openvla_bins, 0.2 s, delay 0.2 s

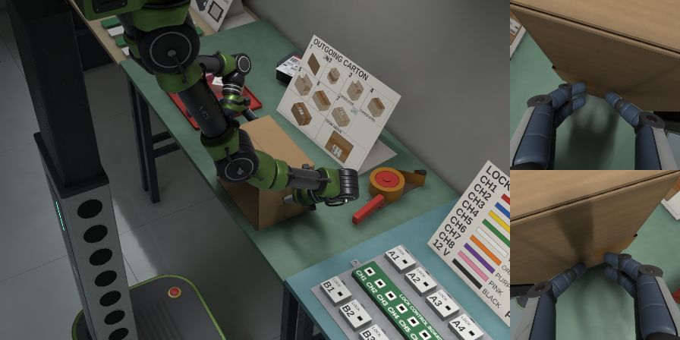R 129 83 1962, -17 13 98, 96 -19 19, 25, tips 0 -21 145, 12 21 147, -12 21 147. L -22 -103 2153, 41 89 19, -74 44 -50, 27, tips 0 23 145, 12 -21 147, -12 -21 147. Base. Camera 1513, 1 -72 -69

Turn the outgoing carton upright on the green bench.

133 134 122 132 128 123 71 128 128 128 128 128 128 128 128 128 123 122 134 133 135 123 74 128 128 128 128 128 128 128 128 128 128 128 128
